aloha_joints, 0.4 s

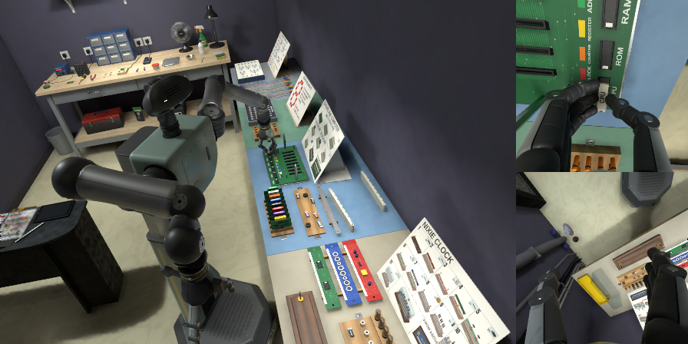R joints -7 139 2 93 -77 48 13, 429 -522 452, 0 0 -100, 0 100 0, 126, tips 0 -75 145, 23 74 147, 0 74 147, -23 74 147. L joints 77 117 -116 86 -52 8 88, 100 732 40, 1 2 -100, -89 -46 -1, 9, tips 0 14 143, 23 -12 146, 0 -12 146, -23 -13 146. Torso joints 802. Base. Camera 789 -895 1188, -35 73 -59, 93 34 -13
[1.337, 2.046, -2.024, 1.502, -0.899, 0.137, 1.534, 0.07, 0.000, 0.014, 0.143, 0.023, -0.012, 0.146, 0.000, -0.012, 0.146, -0.023, -0.013, 0.146, -0.124, 2.429, 0.026, 1.626, -1.349, 0.840, 0.223, 1.00, 0.000, -0.075, 0.145, 0.023, 0.074, 0.147, 0.000, 0.074, 0.147, -0.023, 0.074, 0.147, 0.802, 0.000, 0.000, 0.000]

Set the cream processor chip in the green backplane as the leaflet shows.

[1.350, 2.046, -2.050, 1.504, -0.875, 0.134, 1.548, 0.00, 0.000, 0.002, 0.138, 0.023, -0.007, 0.143, 0.000, -0.004, 0.143, -0.023, -0.006, 0.143, -0.125, 2.429, 0.027, 1.626, -1.349, 0.840, 0.223, 1.00, 0.000, -0.075, 0.145, 0.023, 0.074, 0.147, 0.000, 0.074, 0.147, -0.023, 0.074, 0.147, 0.802, 0.000, 0.000, 0.000]
